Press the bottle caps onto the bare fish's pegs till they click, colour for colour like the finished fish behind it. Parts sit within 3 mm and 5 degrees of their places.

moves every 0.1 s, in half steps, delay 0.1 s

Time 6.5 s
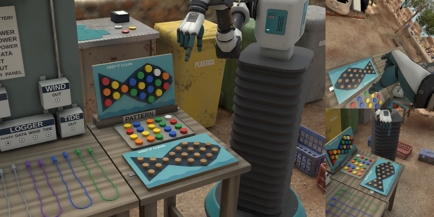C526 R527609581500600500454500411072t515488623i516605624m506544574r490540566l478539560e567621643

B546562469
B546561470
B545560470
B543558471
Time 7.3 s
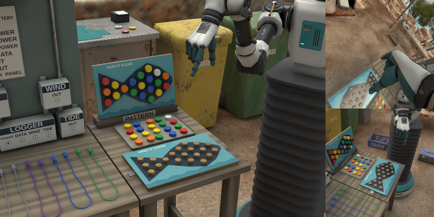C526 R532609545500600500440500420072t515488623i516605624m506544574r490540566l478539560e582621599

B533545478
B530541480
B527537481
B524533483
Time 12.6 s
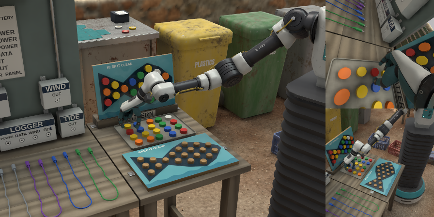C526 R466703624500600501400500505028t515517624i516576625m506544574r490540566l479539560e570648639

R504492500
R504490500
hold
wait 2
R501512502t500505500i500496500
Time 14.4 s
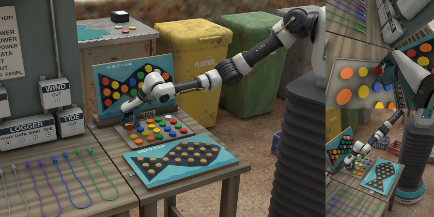C526 R466702622499600500400499502013t515527624i516568625m506544572r490540564l479539557e570648640

R525472410499478498500i502482495m500500497r500500497
R528482399499478498500m500500497l500500498
R528488399500478500500m500500497r500500497l500500498
R529494401500476500500
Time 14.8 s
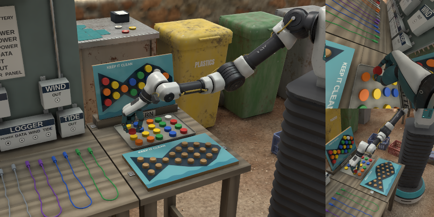C526 R470698604500600500401500487013t515528624i515568625m506544568r490540561l479540555e571650635

R529496401500476500500m500500497r500501497l500501498
R527496402500478500500
R527496402500478500500m500500497r500501498l500501498
R528500406498478501500
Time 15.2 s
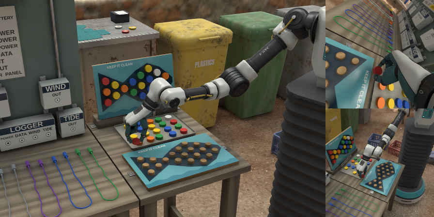C526 R475698584500600500404500471013t515528624i515568625m506544565r490541558l478541553e573652623

R526506414498478501500
R518514436500480500500m500501499r499501499l500501499
R512520459500484500500
R507516481500490500500
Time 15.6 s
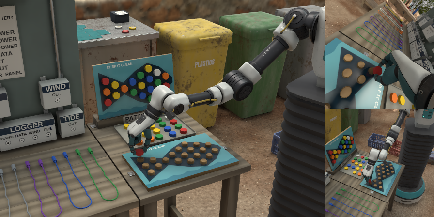C526 R479700569500600500409500458013t515528624i515568625m506544563r490541556l478542551e574651613

Rr500502499
hold
hold
hold
hold
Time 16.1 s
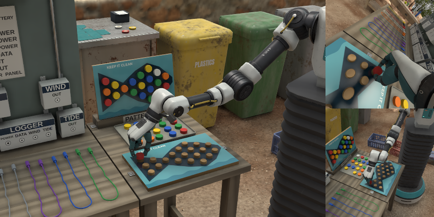C526 R479702567500600500411500455013t515528624i515568625m506545563r490543556l478542551e574650611

R506508501t500509498i501491498
R507520500t500499500i500499500
Rt500498500i500502500
R504496500499500503500t500496500i500504500
R503476501497500507500t500491500i500508500m500499503r500499502l500499501
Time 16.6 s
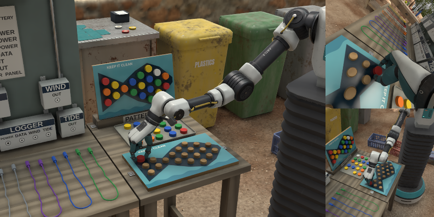C526 R480705567500600500411500455016t515526624i515569625m506545563r490543556l478542551e575650610

R497464499495500510500i500508500m500500506r500496504l501497503
R476470492492500517500i500504500m500500506r500499505l500499504
R458484482491500520500t500498500m500500506r500499503l501499503
R465508482493500514500m500499505r500500506l501499506
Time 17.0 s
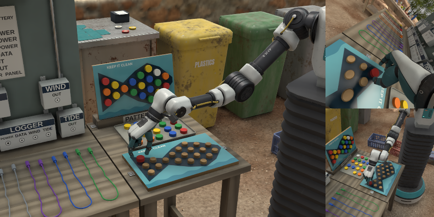C526 R478701567493600497411493455028t515517624i515577625m506544568r490540559l478540553e576652612

R486524490m500499504
R503532501m500500503r500499505
R509542503r500500502
R508544505
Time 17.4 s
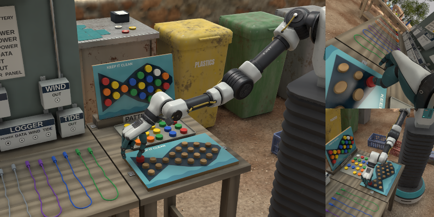C526 R472701564487599493412485455026t515519624i515577625m506543573r490540565l479539559e573648608

hold
Rt499496502
hold
R508540505503500501500t499496502
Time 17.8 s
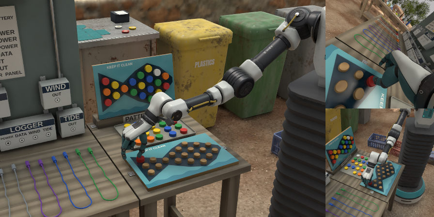C526 R472701564487599493412485455025t516519623i515577625m506544574r490540566l479539559e572646607

Rt499496502
hold
R508524505t498495501
R508490505
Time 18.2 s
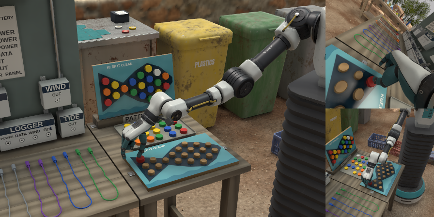C526 R472701564487599493412486455026t516519624i515577625m506544574r490540566l479539559e572646607

R508472516500500500500t498493501
R506470534502502499500t499493501
R510480560502504496500t500500499
R515490586503506493500t501503499
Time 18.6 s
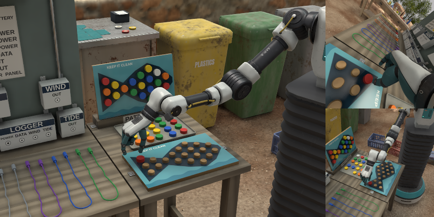C526 R473698568490599495411488456032t514513625i515577625m506544574r490540566l479539559e573650612

R514494603503506493500
R511496605505506492500t501502500
R507500600505506492500
R509504594503506491500
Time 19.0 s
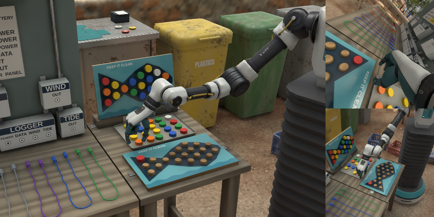C526 R475698588494600498409493459028t515517624i515577625m506544574r490540566l479539559e574654628

R509512577502504492500
R507520555503504493500
R505520530
R504512514
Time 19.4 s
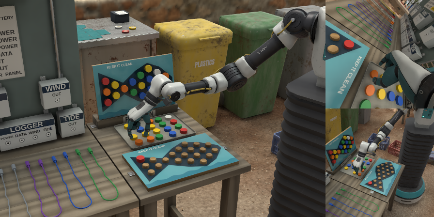C526 R476701602499600499407499462028t515517625i515577625m506544574r490540566l479539559e574653640

R504500502
hold
hold
R502510499502500499500t500505500i500495500
R502524496
